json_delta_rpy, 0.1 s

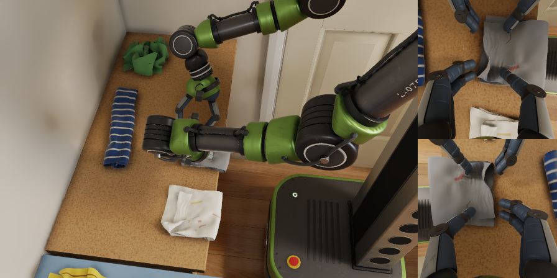R 506 -30 797, 18 53 -83, 98 -1 21, 40, tips 0 -29 145, 12 28 146, -12 28 147. L 507 57 797, 19 -44 -88, -98 1 -21, 41, tips 0 30 146, 12 -28 146, -12 -28 147. Base. Camera 347 622 1697, 10 -56 -82, -99 -14 -3

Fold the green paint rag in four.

{"right": {"position": {"x": 5.2, "y": 0.1, "z": 0.7}, "rotation": {"roll": 0.0, "pitch": -1.5, "yaw": 0.0}}, "left": {"position": {"x": 5.3, "y": 0.0, "z": 0.8}, "rotation": {"roll": -0.1, "pitch": -1.6, "yaw": 0.0}}}
